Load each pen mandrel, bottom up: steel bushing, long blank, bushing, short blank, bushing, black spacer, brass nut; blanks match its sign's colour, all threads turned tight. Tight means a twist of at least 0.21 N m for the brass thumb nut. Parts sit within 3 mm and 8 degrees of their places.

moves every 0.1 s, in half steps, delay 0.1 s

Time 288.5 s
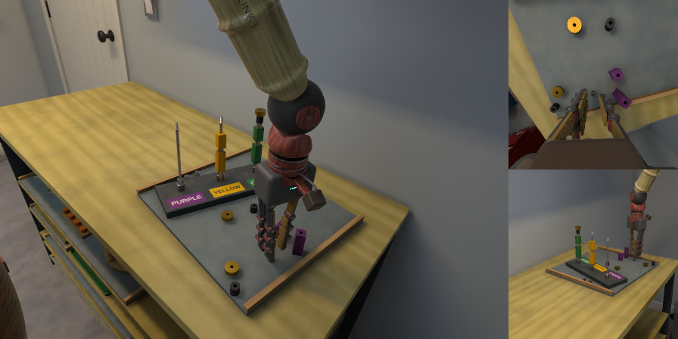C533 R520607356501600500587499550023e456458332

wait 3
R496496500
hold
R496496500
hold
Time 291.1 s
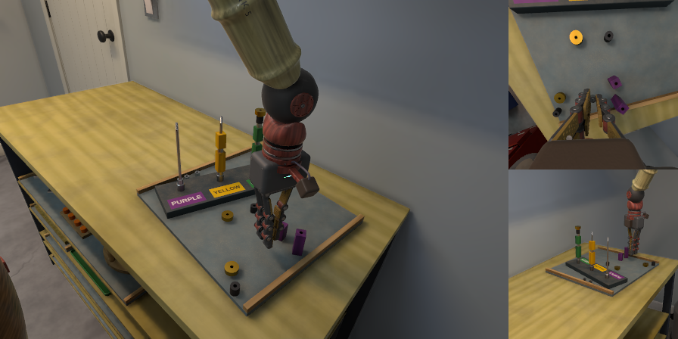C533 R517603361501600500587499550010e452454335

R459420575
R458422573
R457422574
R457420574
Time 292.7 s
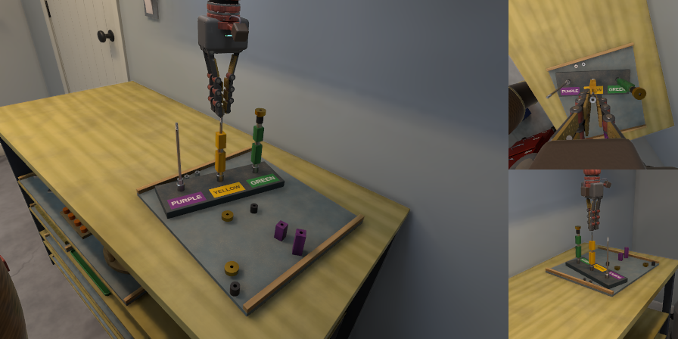C533 R487563415501600500587500550010e424437352

hold
hold
hold
hold
R501496497
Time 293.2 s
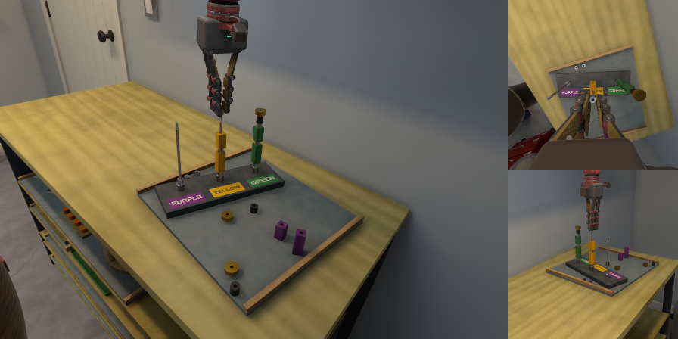C533 R487563416500600500587500550010e424437352

hold
hold
hold
R498498497
R498500497
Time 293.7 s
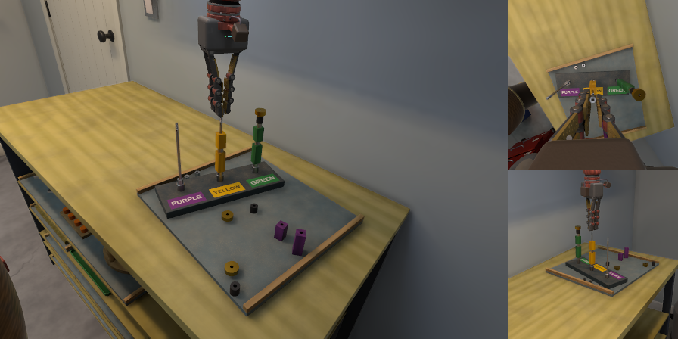C533 R487563415500600500587500550010e425437352

R498504497
R499506498
R499508498
R499506498
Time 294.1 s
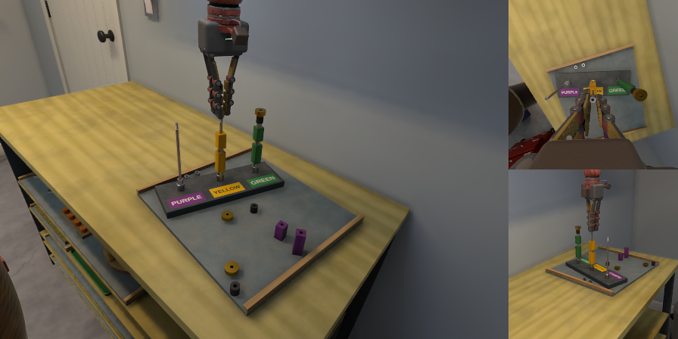C533 R487565415500600501587499550010e425438353

R496508497
R496508497
R496508497
R499506498
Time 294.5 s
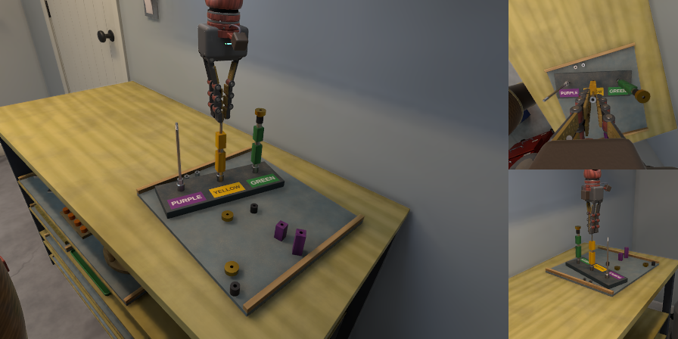C533 R487567415500600500587500550010e426439353

R499506498
R499506498
R497506499
hold
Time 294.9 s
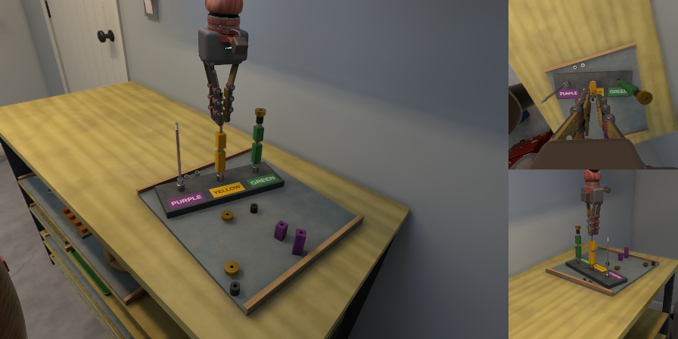C533 R487569415500600501587500550010e426439354

hold
hold
R498502501
R497502502
R497502502
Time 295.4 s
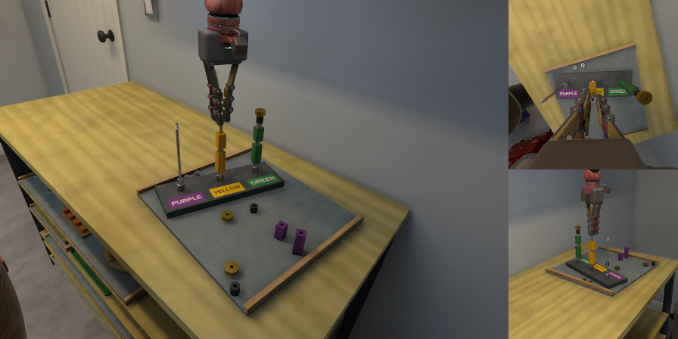C533 R487569415500600501587499550010e426440354

hold
hold
R497506499
R498516497
